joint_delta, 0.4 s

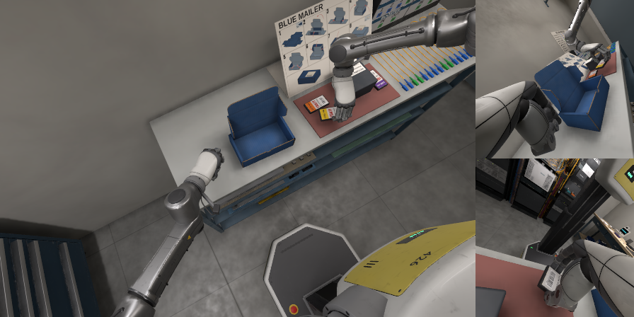R joints 72 53 -95 85 123 -78 -125, 546 -292 949, 0 0 -100, -93 36 0, 45, tips 14 21 134, 25 82 135, 7 82 136, -11 78 131. L joints 24 66 -61 110 -12 -2 68, 562 198 1001, 31 -35 -88, -58 66 -47, 0, tips 22 -48 87, 19 -51 134, 7 -47 81, -11 -43 71. Torso joints 890. Base. Camera 245 238 1786, 35 -11 -93, -47 -88 -7

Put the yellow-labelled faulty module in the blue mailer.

R501506507515513520545486t501519496i499491499m500489497r500499500 L499499501500499500499500t500500500i500499500r500500500 B500500500
